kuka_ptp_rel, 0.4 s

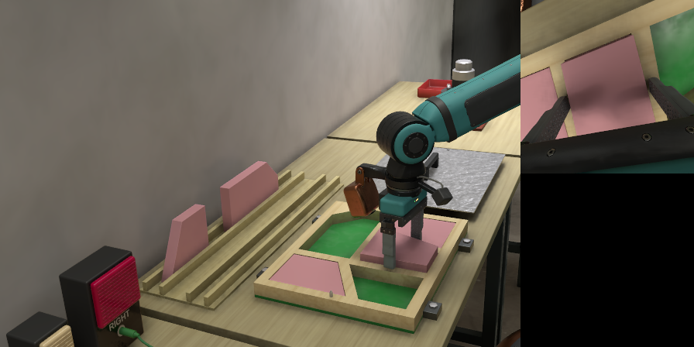R joints -36 -10 120 0 70 49, 444 281 39, 0 0 -100, 23 97 0, 110. Base. Camera 220 1420 646, 38 -85 -36, -92 -39 -6

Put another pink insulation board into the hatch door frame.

PTP_REL {A1 -0.01, A2 -0.24, A3 -1.17, A4 -0.01, A5 1.40, A6 0.02}
